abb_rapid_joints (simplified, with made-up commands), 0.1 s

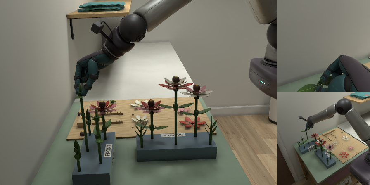R joints -23 46 -3 73 -47 26 108, 744 209 239, 32 35 -88, 76 -65 1, 5, tips 16 31 124, 16 58 126, 7 44 65, -10 41 58, -22 41 52. Torso joints 712. Base. Camera 572 1075 532, 0 -94 -33, -100 1 -4
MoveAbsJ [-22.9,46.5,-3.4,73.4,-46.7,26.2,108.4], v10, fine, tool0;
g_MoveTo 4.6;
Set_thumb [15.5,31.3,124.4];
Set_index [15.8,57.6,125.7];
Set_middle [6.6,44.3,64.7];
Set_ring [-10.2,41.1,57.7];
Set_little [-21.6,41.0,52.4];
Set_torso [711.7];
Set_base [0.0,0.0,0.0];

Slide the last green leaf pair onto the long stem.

MoveAbsJ [-23.3,47.0,-4.1,73.6,-47.0,25.5,109.2], v40, fine, tool0;
g_MoveTo 0.0;
Set_thumb [15.4,38.7,122.7];
Set_index [17.0,49.7,123.0];
Set_middle [6.5,44.2,65.3];
Set_ring [-10.4,41.3,57.5];
Set_little [-21.2,41.0,52.3];
